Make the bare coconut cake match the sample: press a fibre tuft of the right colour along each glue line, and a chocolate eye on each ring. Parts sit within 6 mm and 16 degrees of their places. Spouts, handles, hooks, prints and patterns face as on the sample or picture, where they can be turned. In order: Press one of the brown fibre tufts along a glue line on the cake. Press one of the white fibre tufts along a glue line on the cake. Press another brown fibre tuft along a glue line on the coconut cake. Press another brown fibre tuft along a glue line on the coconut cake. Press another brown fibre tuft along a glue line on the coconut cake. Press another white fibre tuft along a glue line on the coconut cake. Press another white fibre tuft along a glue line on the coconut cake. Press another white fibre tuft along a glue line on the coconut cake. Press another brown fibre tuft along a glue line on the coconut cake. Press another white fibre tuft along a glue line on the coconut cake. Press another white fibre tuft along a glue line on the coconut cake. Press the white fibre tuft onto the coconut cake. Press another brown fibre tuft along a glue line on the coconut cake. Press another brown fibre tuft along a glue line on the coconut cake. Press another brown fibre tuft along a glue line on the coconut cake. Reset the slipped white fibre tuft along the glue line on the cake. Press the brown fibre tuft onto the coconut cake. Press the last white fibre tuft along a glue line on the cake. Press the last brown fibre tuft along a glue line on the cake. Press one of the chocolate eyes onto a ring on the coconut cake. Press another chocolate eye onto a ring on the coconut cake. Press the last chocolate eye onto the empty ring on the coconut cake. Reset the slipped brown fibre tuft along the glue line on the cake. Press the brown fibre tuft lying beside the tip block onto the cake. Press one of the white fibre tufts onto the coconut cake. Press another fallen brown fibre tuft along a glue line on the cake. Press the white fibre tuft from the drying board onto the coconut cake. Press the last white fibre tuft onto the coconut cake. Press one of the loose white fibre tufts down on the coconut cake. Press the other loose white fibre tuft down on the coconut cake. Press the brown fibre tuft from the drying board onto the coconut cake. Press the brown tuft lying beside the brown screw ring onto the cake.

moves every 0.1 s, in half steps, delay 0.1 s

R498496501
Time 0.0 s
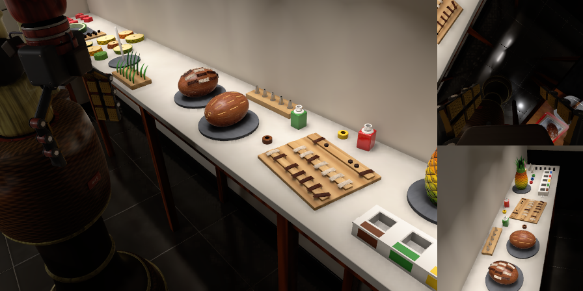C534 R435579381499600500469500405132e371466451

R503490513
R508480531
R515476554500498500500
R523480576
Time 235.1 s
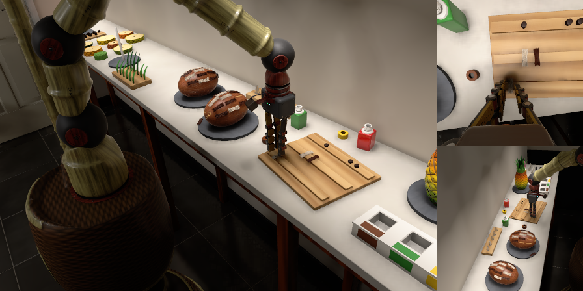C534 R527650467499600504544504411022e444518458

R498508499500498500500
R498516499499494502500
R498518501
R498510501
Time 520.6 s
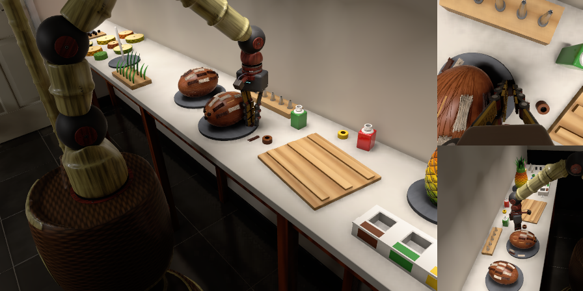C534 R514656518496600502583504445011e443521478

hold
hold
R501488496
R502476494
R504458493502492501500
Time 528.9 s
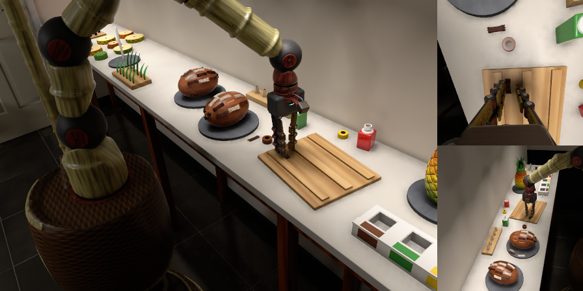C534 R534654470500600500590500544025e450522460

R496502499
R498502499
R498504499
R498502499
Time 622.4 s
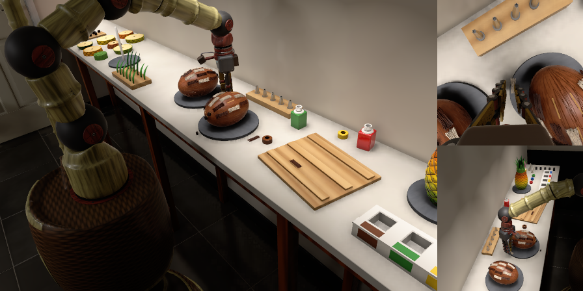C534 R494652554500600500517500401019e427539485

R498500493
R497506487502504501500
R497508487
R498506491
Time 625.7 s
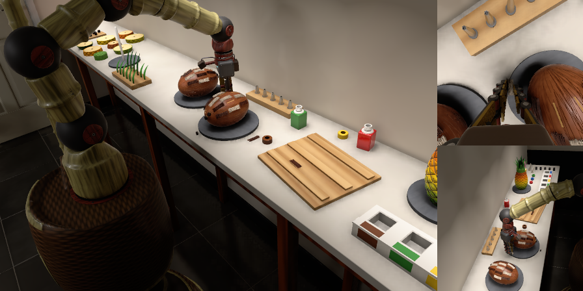C534 R494656552500600500515500401016e427540484

hold
hold
R499496498501500498493
hold
R499496498500500500500
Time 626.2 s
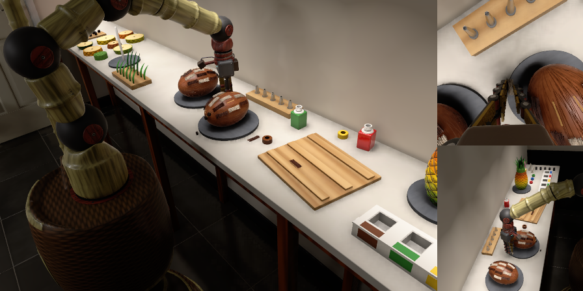C534 R493656552500600500515500401016e427540484

hold
hold
hold
hold
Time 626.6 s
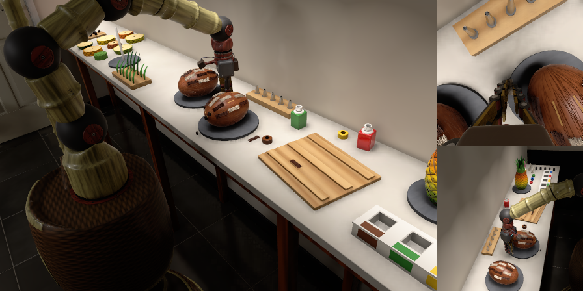C534 R493656552500600500515500401012e427540484

hold
R499496496500500500497
hold
hold
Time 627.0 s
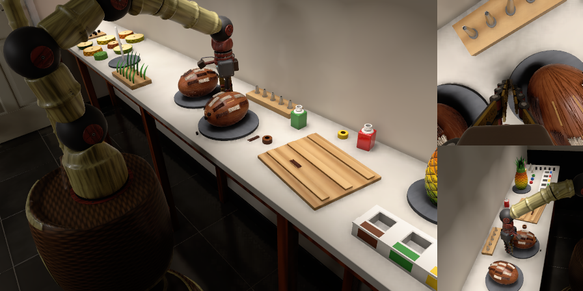C534 R493656552500600500515500401011e427540484

hold
R499488498
R499478498
R499460498493494502500
R501446498484490504500
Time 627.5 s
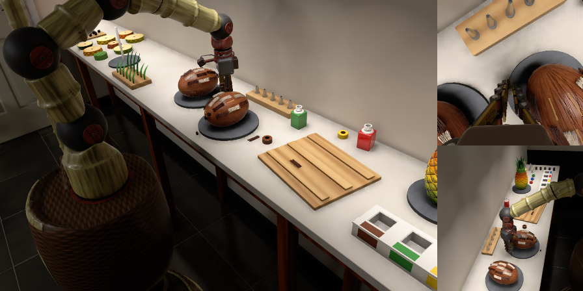C534 R493651551499600498516498401011e427539484

R502438499478486505500
R501436498476482506500
R502434494473482507500
R502436492471480507500
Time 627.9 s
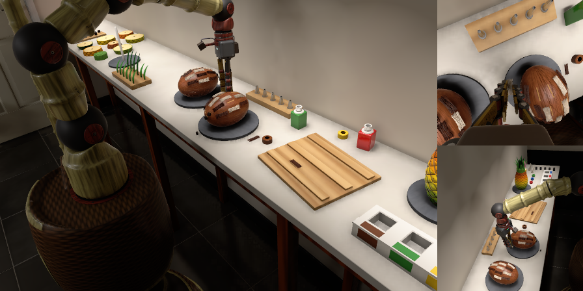C534 R494640552497599483527485405011e429537488

R503436490469480508500
R504442485469480508500
R507462473471482507500
R508486461476484506500
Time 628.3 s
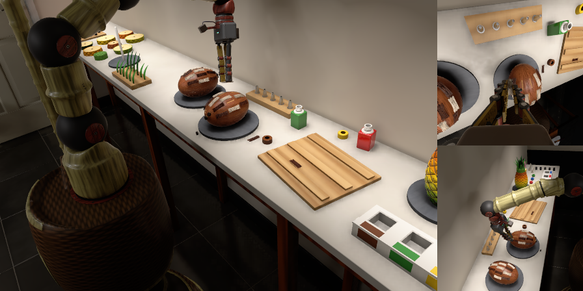C534 R495627550495592462542467415011e433537497

R506506460481488503500
R502516468487492503500
R501514482493494502500
R500508492496498501500
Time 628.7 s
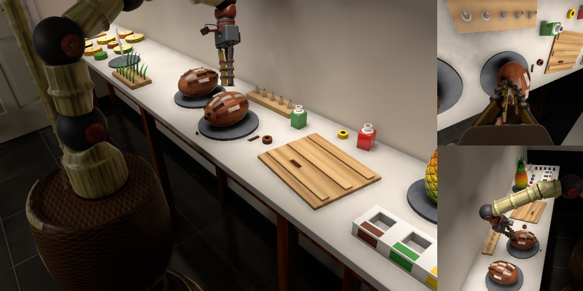C534 R496630542496586450550458424011e435539499

R499502496
Re501514502
hold
hold
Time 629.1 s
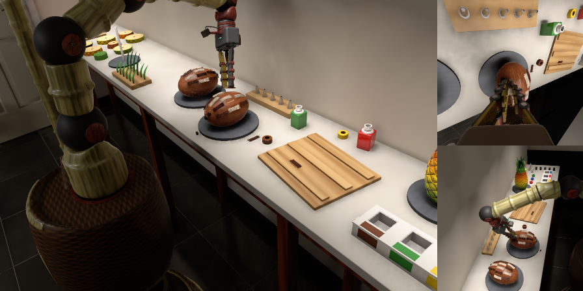C534 R496630542496586449550457425011e435540500

R499504489
R500512484
R500512485
R498506491502498499500
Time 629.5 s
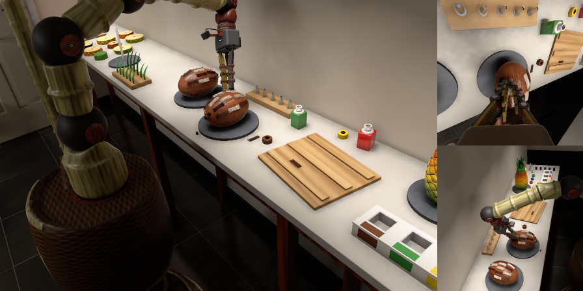C534 R496633540496586449550457425011e435540499

hold
R499498496500500500500
hold
hold
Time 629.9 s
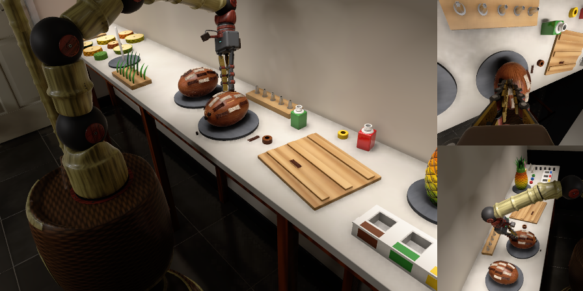C534 R496633540497586449550457425011e434540498

R499498496500500500507
hold
hold
hold
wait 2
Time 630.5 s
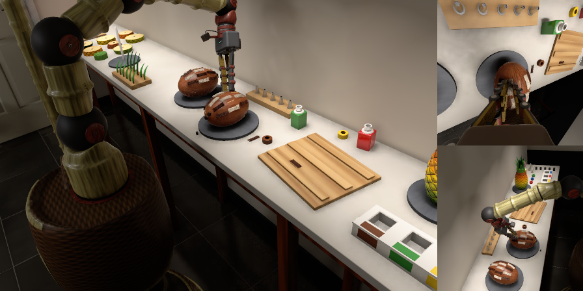C534 R496633540497586449550457425018e434540498

hold
R499496498
R499494498
hold
R499496498
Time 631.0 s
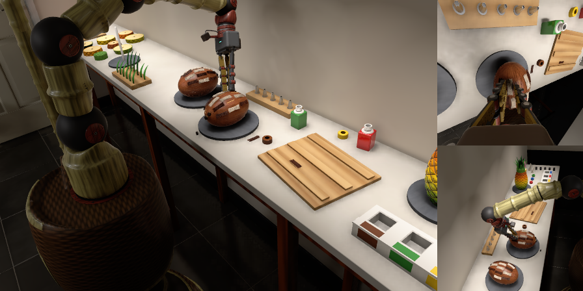C534 R496633540497586449550457425018e434540498

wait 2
R499486504
R499478512498498499500
R493488519497498497500
R485508519
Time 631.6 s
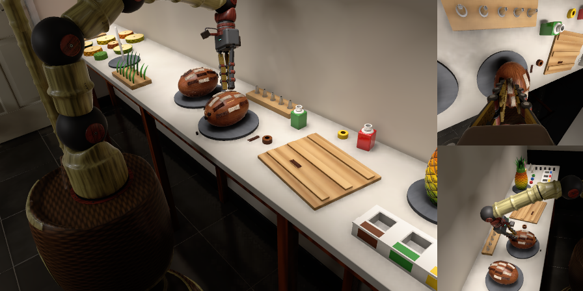C534 R496630542498586448551456426018e434540500

R487512509498500499500
R495508497
R499506489
R501504490
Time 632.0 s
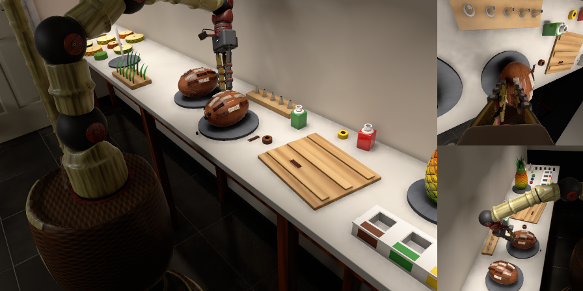C534 R494633544498585447550455426018e434541501

R500502494
hold
hold
hold
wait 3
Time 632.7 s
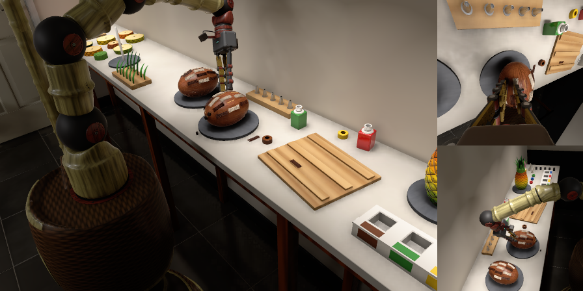C534 R494634543498585447550455426018e434541501

hold
R499502496
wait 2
R499498498
R499492502
R498484506
R498478508
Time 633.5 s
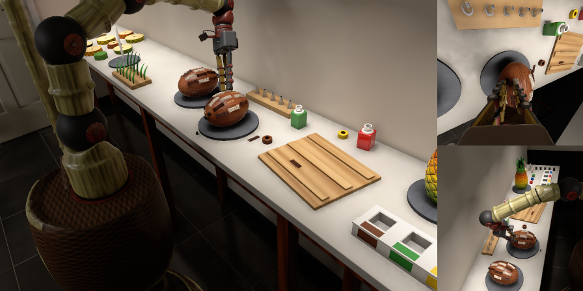C534 R495633544498585447550455426018e434541502

R497478505502492501500
R494482500503484503522
R491482496507478504500
R490480491509474504500
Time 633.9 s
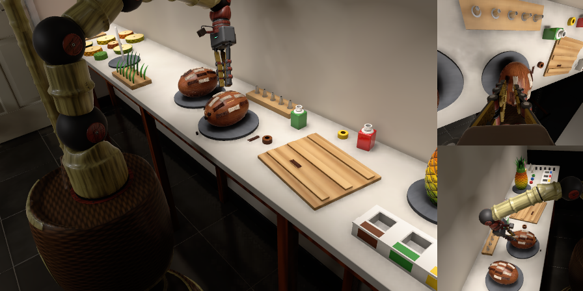C534 R494629545502586449559458431018e432538500

R487478488509470506500
R485482488509466506500
R485486488509464506500
R485486486511466507500
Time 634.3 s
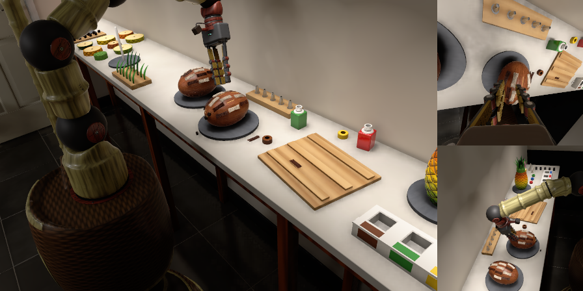C534 R491626543510590457576465445036e425532492

R485488486511466507500
R486490484508466508500
R486492484508466508500
R486492484511466507500
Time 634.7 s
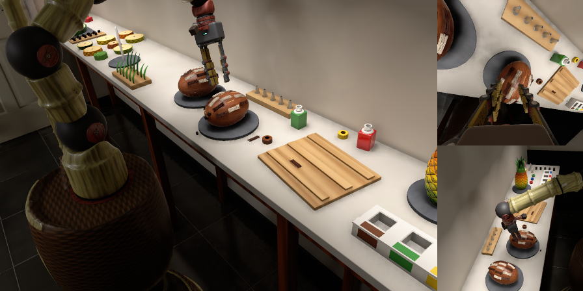C534 R488625540514593466590474465040e418528483

R486494484511466507500
R486494484509466506500
R487496486509466506500
R487496486509466506500
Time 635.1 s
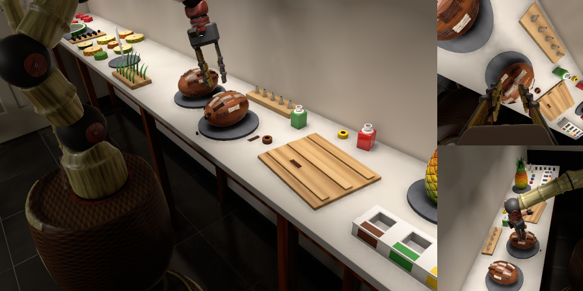C534 R485624538517596476597479485040e414526476

R486496484511466507500
R486496482510466509500
R486498482508466508500
R488500484509466506500
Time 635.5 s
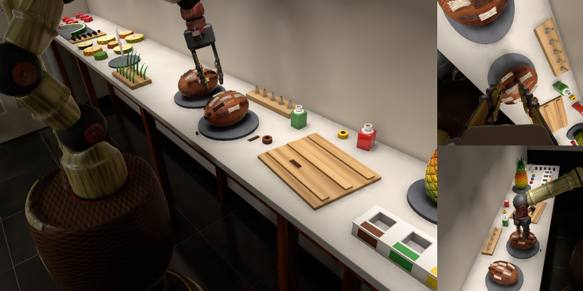C534 R482624534516598489598486513040e407523466

R488500484509466506500
R486500482511466507500
R486502482511466507500
R486504482509466506500
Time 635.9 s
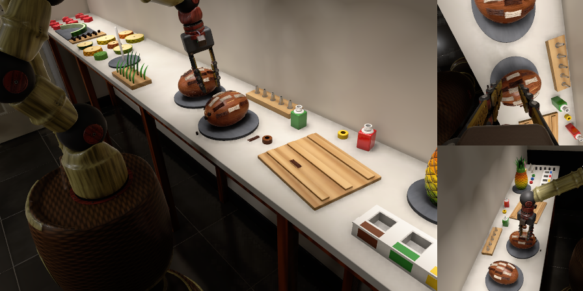C534 R479625531512599500592488537040e402523459

R488506484507468506500
R489506487507472506500
R492506490505480505500
R496506493503486503500
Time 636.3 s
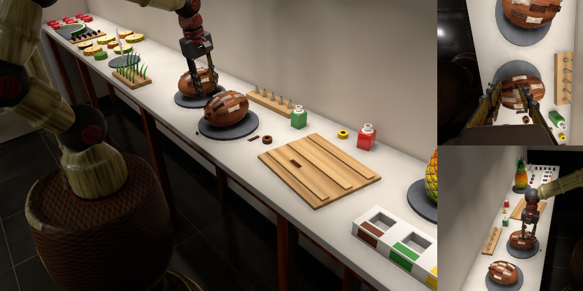C534 R477627529508599507584490553040e400523457

R497504495504492501500
R499500496502496501500
hold
hold
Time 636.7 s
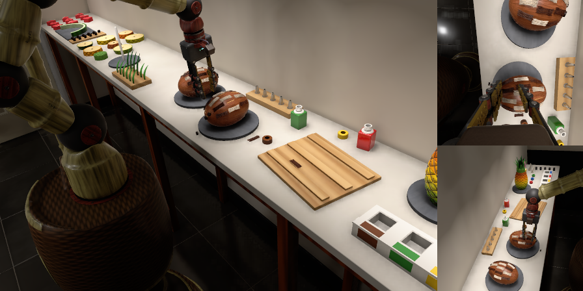C534 R477628529506599509581490558040e400523456

hold
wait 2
R498504499501506498500
R498510501503512497500
R498508499
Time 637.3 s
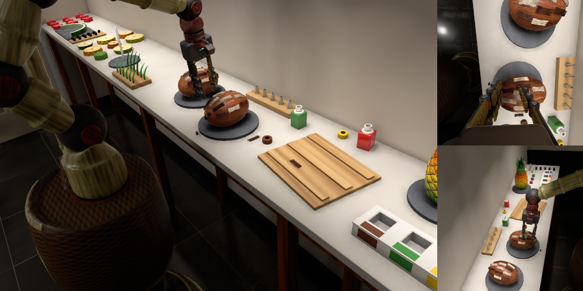C534 R477629529507599509582489556040e400523456

R501504496501502498500
hold
hold
hold
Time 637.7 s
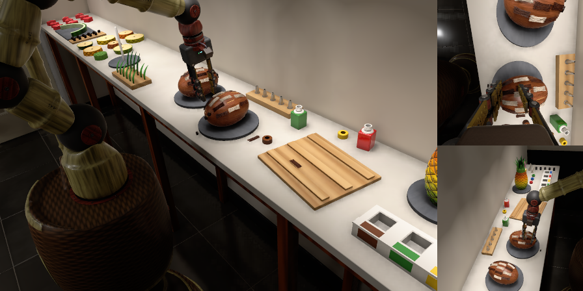C534 R477631529508599509584488553040e400523456

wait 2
R501498498
R501500496
hold
R499500496
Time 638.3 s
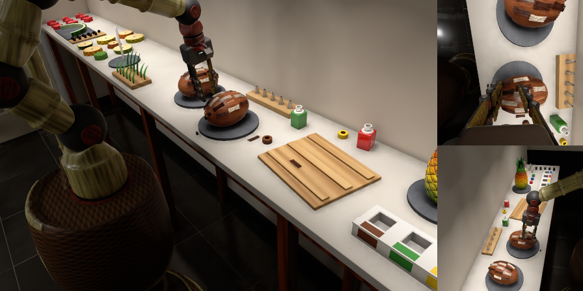C534 R477631529508599509584488553040e400523456

hold
hold
R501498498
R501500498
hold
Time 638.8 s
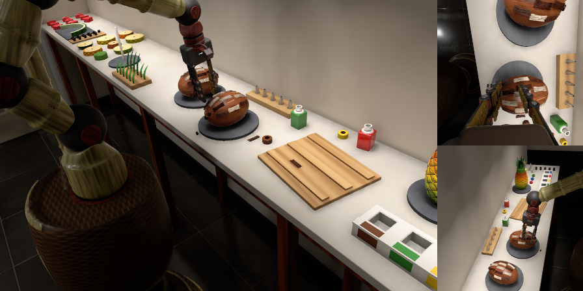C534 R477631529508599509584488553040e400524456

R499496498
hold
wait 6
R501496496
R501494496
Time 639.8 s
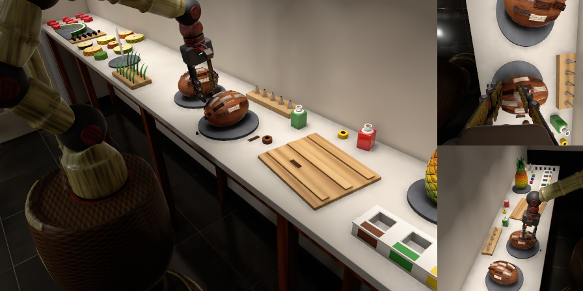C534 R477631529508599509584488553040e400523456

R501494496
R503494495
hold
R503496497
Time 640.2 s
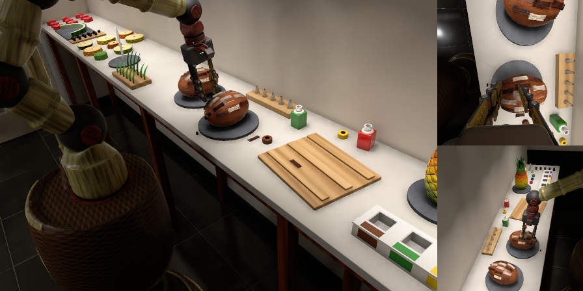C534 R478631528508599509584488553040e400523456

R505496497
R505494497
R503494497
R503496495
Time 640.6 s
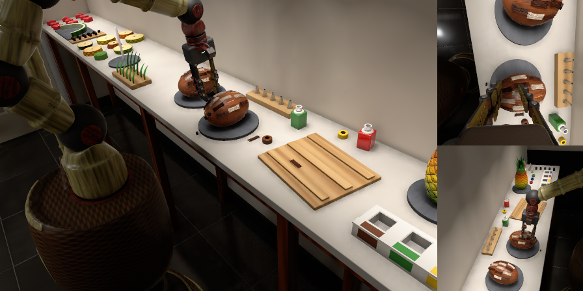C534 R479630528508599509584488553040e400523457

R503496495
R499496498
hold
R499498498
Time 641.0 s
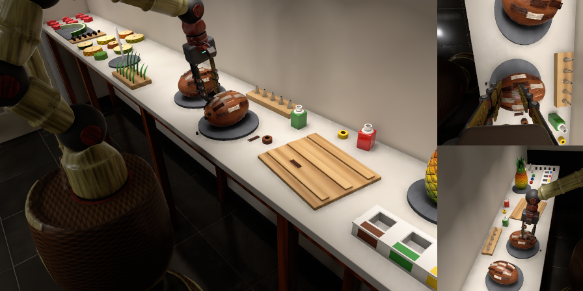C534 R479630528508599509584488553040e400523457

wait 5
R499496496
hold
R500496494
hold
R501496496
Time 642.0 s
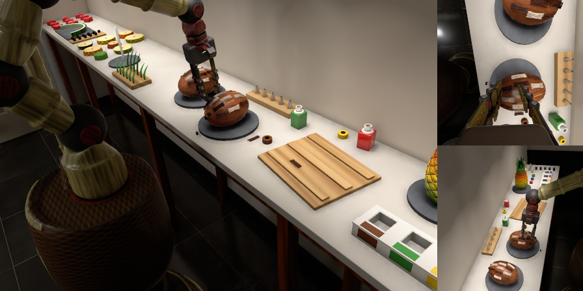C534 R479630528508599509584488553040e400523457

R499496498
hold
R499498498
hold
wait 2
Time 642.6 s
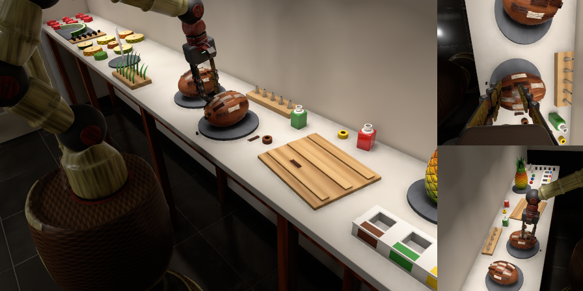C534 R479630528508599509584488553040e400523457

R498494499
R496490499
R496484501
R496482501500502500479
R498486499500508500500
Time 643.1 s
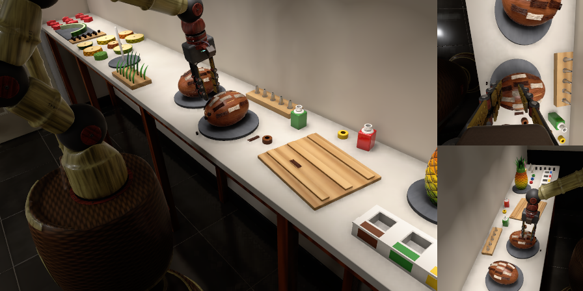C534 R479628528509599509584488553040e400523456

R501492498502514499500
R503496497502522499500
R503496497502528499500
R505494497501534498500
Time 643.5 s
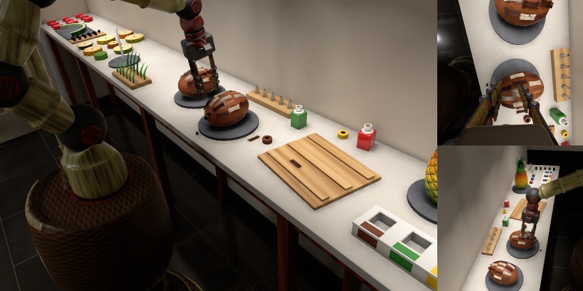C534 R479627528510599509590487542036e399522456

R505494497501536498500
R504496499502536499500
R502496499502536499500
R503496497502536499500
